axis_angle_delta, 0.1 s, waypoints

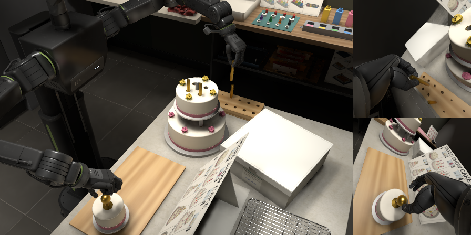R 500 -383 1058, 0 0 -100, 61 79 -1, 44, tips 13 11 104, 20 67 105, 5 68 105, -8 34 56, -18 32 50. L 625 290 1147, 0 0 -100, -95 33 0, 4, tips 13 -30 104, 20 -46 105, 5 -46 105, -8 -34 48, -18 -34 43. Base. Camera 949 -733 1811, -37 64 -67, 88 48 -2

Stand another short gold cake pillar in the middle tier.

right position: 0.0 0.0 0.0; rotation: 0.29 -0.39 -0.87 0.9; thumb: 0.0 0.0 0.0; middle: 0.0 0.0 0.0; ring: 0.0 0.0 0.0; little: 0.0 0.1 -0.1
left position: -3.0 -6.2 6.4; rotation: 0.00 0.01 1.00 11.9; gripper: 0.0; thumb: 0.1 -1.1 -0.3; index: -0.1 0.5 -0.2; middle: 0.0 0.6 -0.3; ring: 0.0 0.0 0.0; little: 0.0 0.0 0.0
base: 0.0 0.0 0.0
